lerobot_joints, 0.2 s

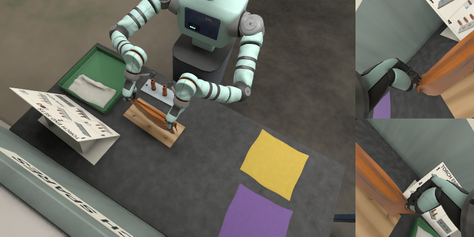R joints 71 36 -41 92 79 -115 93, 587 -103 203, 0 0 -100, 100 -3 0, 0, tips 13 23 105, 17 35 103, 3 36 104. L joints 67 30 -31 89 74 -117 82, 599 112 202, 0 0 -100, -100 3 0, 0, tips 9 -39 102, 18 -44 105, 3 -51 104. Torso joints 278. Base. Camera 915 297 1028, -38 -19 -91, -48 88 2
{"right_j1.pos": 71.2, "right_j2.pos": 35.9, "right_j3.pos": -41.4, "right_j4.pos": 92.5, "right_j5.pos": 79.1, "right_j6.pos": -115.1, "right_j7.pos": 93.4, "right_grip.pos": 0, "right_thumb_x.pos": 13.5, "right_thumb_y.pos": 23.0, "right_thumb_z.pos": 104.9, "right_index_x.pos": 17.3, "right_index_y.pos": 34.9, "right_index_z.pos": 102.7, "right_middle_x.pos": 3.4, "right_middle_y.pos": 35.6, "right_middle_z.pos": 104.0, "left_j1.pos": 66.5, "left_j2.pos": 30.0, "left_j3.pos": -30.8, "left_j4.pos": 89.4, "left_j5.pos": 73.8, "left_j6.pos": -117.4, "left_j7.pos": 82.3, "left_grip.pos": 0, "left_thumb_x.pos": 9.1, "left_thumb_y.pos": -38.8, "left_thumb_z.pos": 102.1, "left_index_x.pos": 17.8, "left_index_y.pos": -43.9, "left_index_z.pos": 105.4, "left_middle_x.pos": 3.4, "left_middle_y.pos": -50.8, "left_middle_z.pos": 104.2, "t1.pos": 278.2, "forward.pos": 0.0, "left.pos": 0.0, "turn_left.pos": 0.0}

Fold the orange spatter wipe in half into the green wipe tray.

{"right_j1.pos": 71.2, "right_j2.pos": 36.0, "right_j3.pos": -41.4, "right_j4.pos": 92.6, "right_j5.pos": 79.2, "right_j6.pos": -115.1, "right_j7.pos": 93.3, "right_grip.pos": 0, "right_thumb_x.pos": 15.4, "right_thumb_y.pos": 52.4, "right_thumb_z.pos": 93.4, "right_index_x.pos": 15.0, "right_index_y.pos": 22.3, "right_index_z.pos": 94.9, "right_middle_x.pos": 4.6, "right_middle_y.pos": 29.8, "right_middle_z.pos": 99.8, "left_j1.pos": 66.5, "left_j2.pos": 30.0, "left_j3.pos": -30.7, "left_j4.pos": 89.5, "left_j5.pos": 73.8, "left_j6.pos": -117.5, "left_j7.pos": 82.4, "left_grip.pos": 0, "left_thumb_x.pos": 15.2, "left_thumb_y.pos": -58.6, "left_thumb_z.pos": 92.0, "left_index_x.pos": 16.2, "left_index_y.pos": -25.7, "left_index_z.pos": 96.3, "left_middle_x.pos": 3.9, "left_middle_y.pos": -43.7, "left_middle_z.pos": 101.0, "t1.pos": 278.2, "forward.pos": -14.4, "left.pos": -62.1, "turn_left.pos": 0.0}
